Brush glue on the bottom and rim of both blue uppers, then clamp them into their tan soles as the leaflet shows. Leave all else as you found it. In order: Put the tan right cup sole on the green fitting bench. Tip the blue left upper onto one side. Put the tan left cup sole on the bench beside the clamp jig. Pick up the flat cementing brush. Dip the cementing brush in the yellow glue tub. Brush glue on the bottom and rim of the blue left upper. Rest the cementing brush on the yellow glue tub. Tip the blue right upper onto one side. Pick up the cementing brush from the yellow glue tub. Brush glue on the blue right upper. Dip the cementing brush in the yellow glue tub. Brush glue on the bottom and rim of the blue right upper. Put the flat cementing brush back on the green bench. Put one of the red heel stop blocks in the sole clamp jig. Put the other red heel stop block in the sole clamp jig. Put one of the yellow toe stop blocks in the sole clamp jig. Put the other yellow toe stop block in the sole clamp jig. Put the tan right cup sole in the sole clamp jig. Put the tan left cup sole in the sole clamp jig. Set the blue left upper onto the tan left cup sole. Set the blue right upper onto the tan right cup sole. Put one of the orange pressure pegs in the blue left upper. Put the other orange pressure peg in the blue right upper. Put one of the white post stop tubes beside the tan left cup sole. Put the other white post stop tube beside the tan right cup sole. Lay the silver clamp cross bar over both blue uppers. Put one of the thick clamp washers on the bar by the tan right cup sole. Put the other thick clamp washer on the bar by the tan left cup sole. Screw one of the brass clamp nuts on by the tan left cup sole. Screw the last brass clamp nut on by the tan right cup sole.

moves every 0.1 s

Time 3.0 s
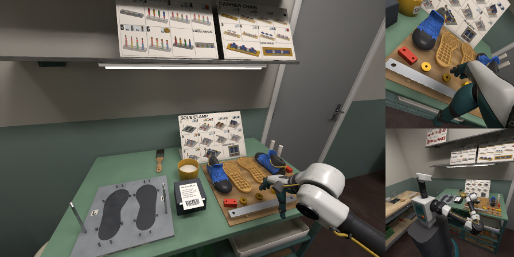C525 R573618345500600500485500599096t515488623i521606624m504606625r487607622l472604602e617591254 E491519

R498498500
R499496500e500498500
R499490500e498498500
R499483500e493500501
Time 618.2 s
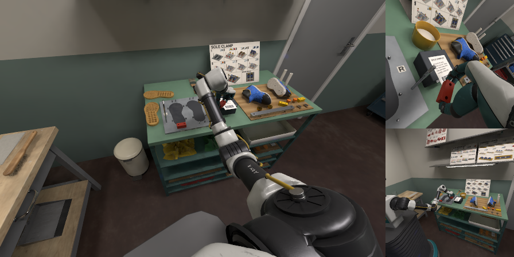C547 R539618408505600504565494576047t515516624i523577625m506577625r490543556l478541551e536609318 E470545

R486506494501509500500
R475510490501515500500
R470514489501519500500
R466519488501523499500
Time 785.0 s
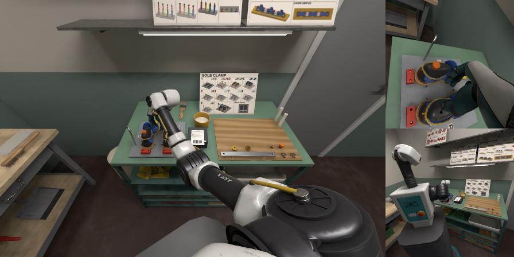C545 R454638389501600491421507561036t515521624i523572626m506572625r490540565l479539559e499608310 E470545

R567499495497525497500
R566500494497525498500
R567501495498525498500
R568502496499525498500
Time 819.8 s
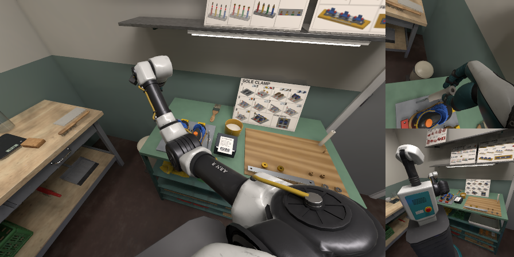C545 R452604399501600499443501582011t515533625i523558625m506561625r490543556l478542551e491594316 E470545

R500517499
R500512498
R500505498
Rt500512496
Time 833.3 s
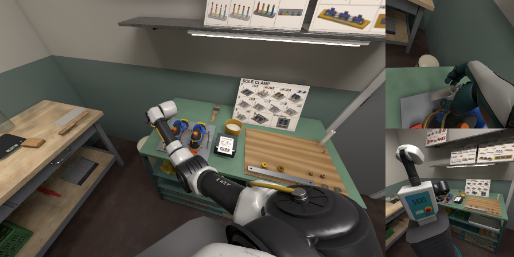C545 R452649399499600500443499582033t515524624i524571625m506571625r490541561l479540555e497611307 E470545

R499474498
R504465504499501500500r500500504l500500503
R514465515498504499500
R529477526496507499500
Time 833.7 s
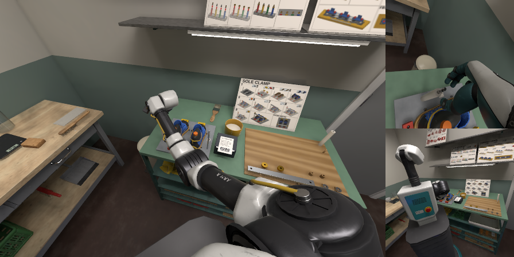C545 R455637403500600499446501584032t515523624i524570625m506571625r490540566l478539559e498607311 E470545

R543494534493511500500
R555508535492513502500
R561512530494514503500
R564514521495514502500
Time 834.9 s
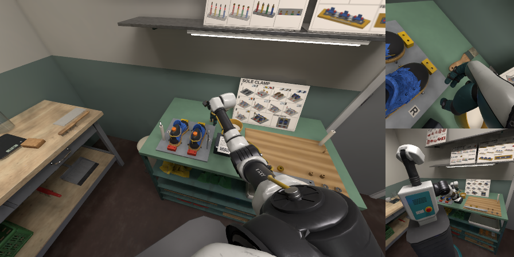C545 R533653414493599487495513599032t515523624i524570625m506571625r490540566l478539559e544610318 E470545

R565497481499509493500
R565492485499510493500
R566488490498513493500
R566487495498515494500
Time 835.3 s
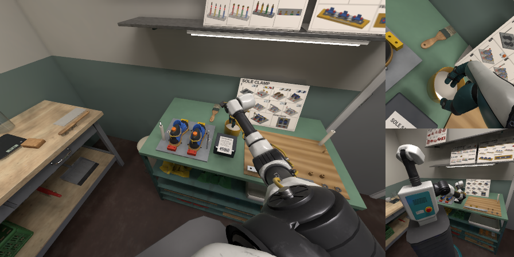C545 R561650410501599486512514598032t515523624i524570625m506571625r490540566l478539559e563609312 E470545

R566486499499517495500
R567486500500518497500
R568486499501518498500
R568486497503516499500
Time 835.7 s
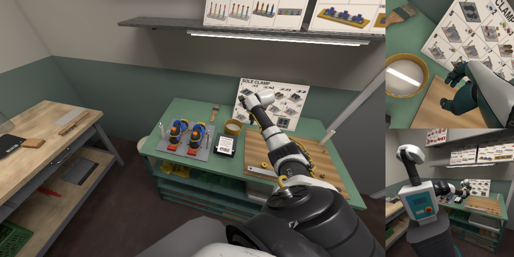C545 R589645410500599486537513592032t515523624i524570625m506571625r490540566l478539559e574601313 E470545

R568485494504515499500
R566482491506514499500
R564478490508512499500
R555476491508509498500
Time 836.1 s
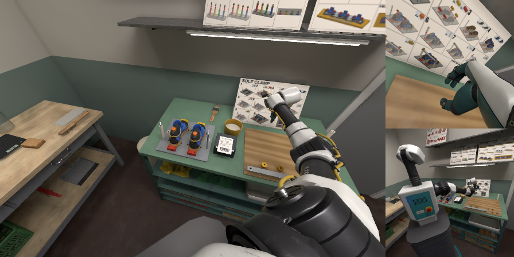C545 R617638407499600495553505584032t515524624i524570625m506571625r490540566l478539559e586591309 E470545

R541478493507506498500
R525484495505504499500
R510491497
hold
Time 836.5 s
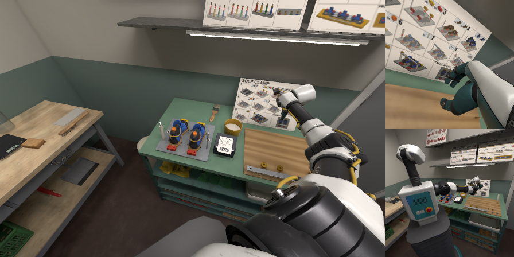C545 R626633407500600500558500582032t515523624i524570625m506571625r490540566l478539559e592584307 E470545

hold
hold
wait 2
R498498497
R497498496
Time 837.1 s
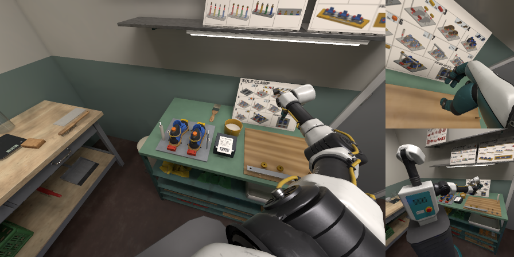C545 R626633407500600500557500582032t515523624i524570625m506571625r490540566l478539559e592584306 E470545

hold
hold
hold
B499499500
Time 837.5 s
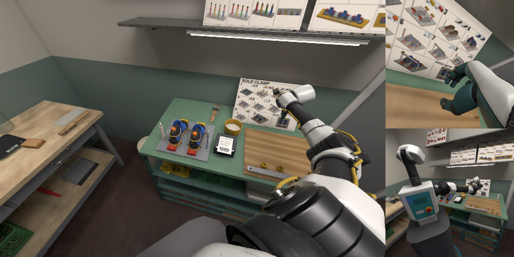C545 R626633407500600500557500582032t515523624i524570625m506571625r490540566l478539559e593584306 E470545

B497497500
B494494500
B491490500
B487486500
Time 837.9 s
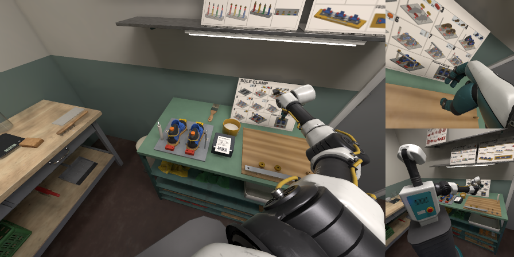C545 R626633406501600500558500582032t515523624i524570625m506571625r490540566l478539559e593584306 E470545

B484483499
B482481499
B480478499
B477476500
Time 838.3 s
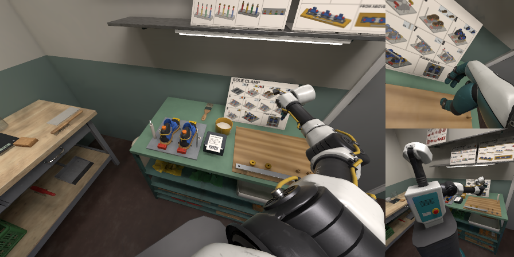C545 R626633407500600500557500582032t515523624i524570625m506571625r490540566l478539559e592584306 E470545

B475474500
B474473499
B473471499
R500498497 B473471499
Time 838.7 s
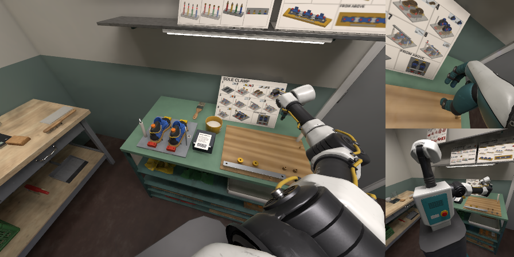C545 R626633407500600500557500582032t515523624i524570625m506571625r490540566l478539559e591584307 E470545

B473470499
B473471500
B473472500
B474473499
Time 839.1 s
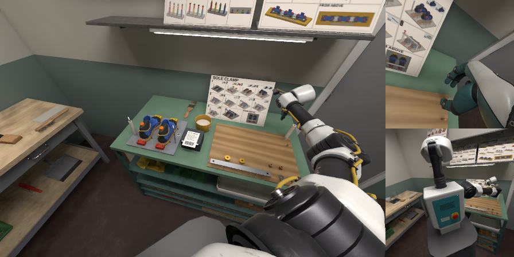C545 R626633407500600500557500582032t515523624i524570625m506571625r490540566l478539559e591584306 E470545

B476475499
B478476499
B480479500
B483482500
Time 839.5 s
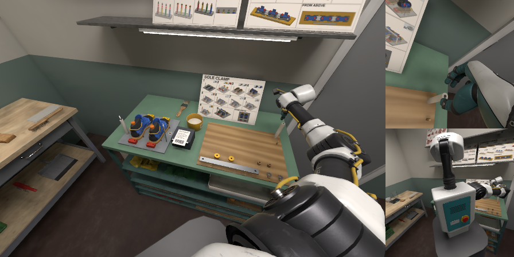C545 R625633407500600500557500582032t515523624i524570625m506571625r490540566l478539559e591584306 E470545

B486484500
B488487499
B491491499
B495494500
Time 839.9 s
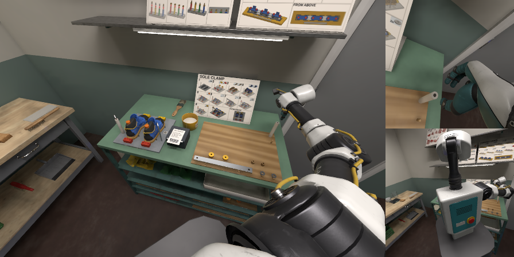C545 R625633407500600500557500582032t515523624i524570625m506571625r490540566l478539559e592584306 E470545

hold
hold
hold
hold
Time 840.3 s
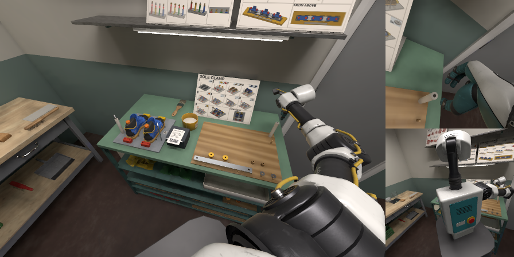C545 R626633406500600500557500582032t515523624i524570625m506571625r490540566l478539559e594584306 E470545

hold
hold
R496510497t500497500i500504500m501503500
R492522497
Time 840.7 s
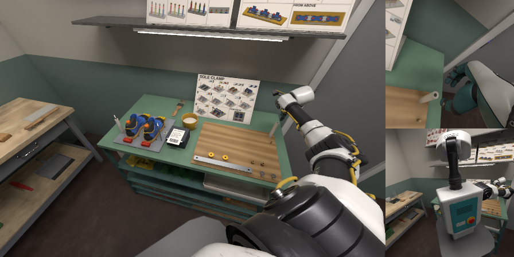C545 R625636406500600500557500582035t515522624i524572625m506572625r490540566l478539559e593585306 E470545

R492530497t500497500i500503500
R494528498500499500500
R496526498
R498521498500500500500
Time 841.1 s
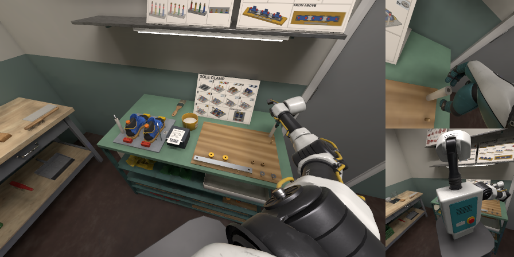C545 R624648406500600500557500582038t515520624i524574625m507574625r490540566l478539559e587592307 E470545

R498512497
hold
R499498498
hold
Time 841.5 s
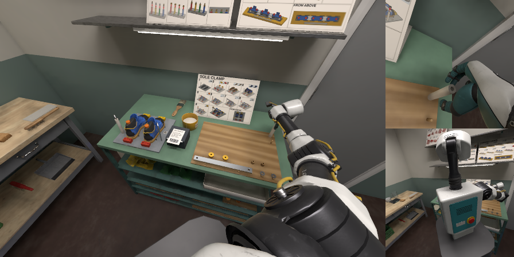C545 R624651406500600500557500582038t515520624i524574625m507574625r490540566l478539559e585594308 E470545

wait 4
R499497498
hold
R499497498
hold
hold
Rt500506500i500496500m500496500
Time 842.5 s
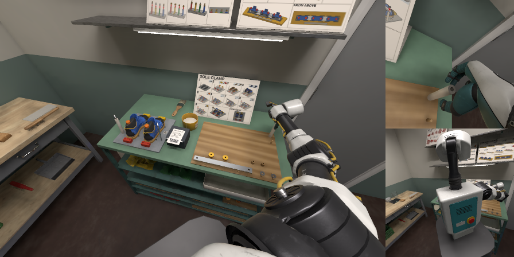C545 R624651406500600500557500582038t515520624i524574625m507573625r490540566l478539559e585594308 E470545

hold
Rt500506500i500496500m500496500
Rt500505500i500496500m500496500
Rt500504500i500496500m500496500
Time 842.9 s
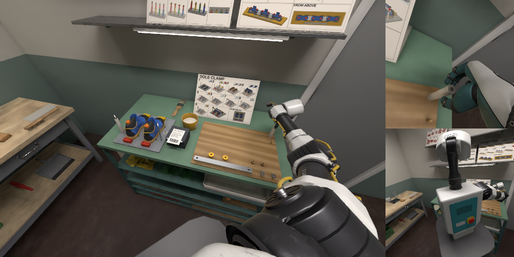C545 R624651406500600500557500582025t515528625i524568625m507568625r490540566l478539559e585594308 E470545

Rt500504500i500496500m500496500
Rt500504500i500496500m500496500
Rt500504500i500496500m500496500
Rt500505500i500496500m500496500
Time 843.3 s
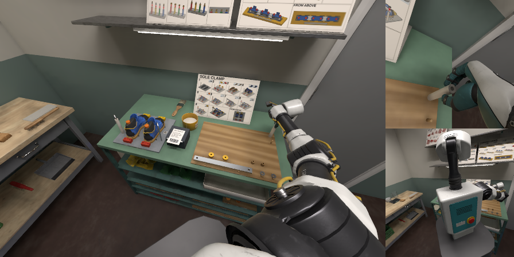C545 R624651406500600500557500582016t515532625i524563625m507563625r490540566l478539559e585594308 E470545

Rt500505500i500496500m500496500
Rt500500499i500495500m500495500
Rt500505498i499498499m499499499
Rt501512496i499496498m499497498r500500498l501500499
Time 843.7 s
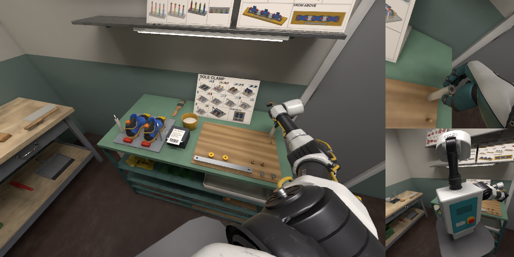C545 R624651406500600500557500582013t515533624i524561625m506561625r490540566l478539559e585594308 E470545

Rt502519494i499495498m499495497r500500497l501500497
Rt502518494i499493498m500493497
Ri498492497r500500497l501500497
Rt502515495i498491497r500500497
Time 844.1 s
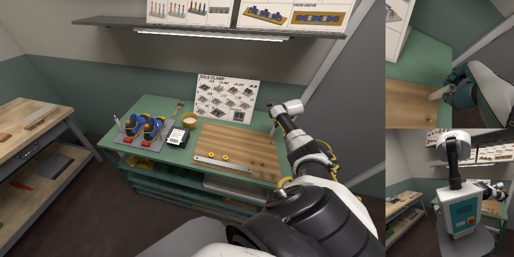C545 R624651406500600500557500582011t515536624i524562625m506561625r490540562l479539556e585594308 E470545

Rl500500498
Rr500500497l500500498
R498495498
R495484498500499500500r500501497l500501498
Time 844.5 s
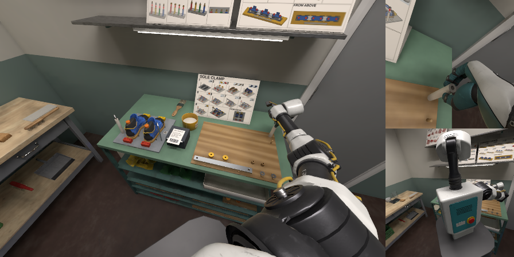C545 R623650406500600500557500582011t515536624i524562625m506561625r490540559l479539553e585594308 E470545

R489474500499498501500
R469479504497493503500
R447491508495488505500t501515495r499501499l500501499
R433499509493485506500
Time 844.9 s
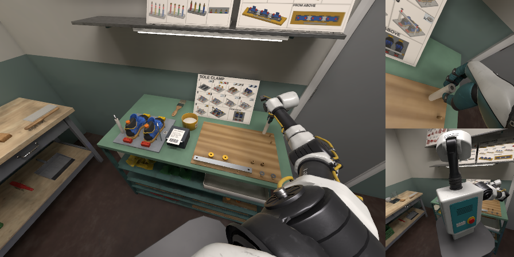C545 R608644409495600495546507588010t515536624i524562625m506561625r490541557l478541552e585593309 E470545

R431501510493485505500
R432502508494485503500r500501499l500501499
R431503507494485501500
R432503504494486500500
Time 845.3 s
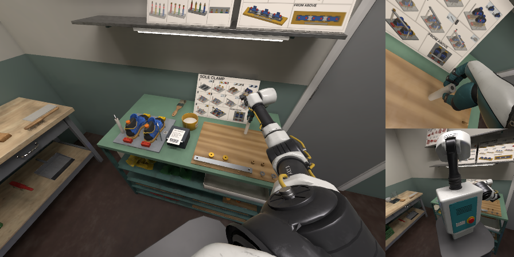C545 R580646412494599484526517595010t515536624i524562625m506561625r490542556l478542551e572599315 E470545

R431502503494487499500
R432500501495489498500
R431497500496489497500
R432493498497489497500
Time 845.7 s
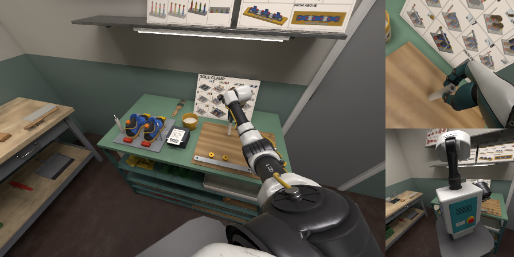C545 R552646413501597477510523597010t515536624i524562625m506561625r490542556l478542551e554604320 E470545

R431488496498489498500
R433483494499489499500
R435479493501489501500
R437475492502489502500
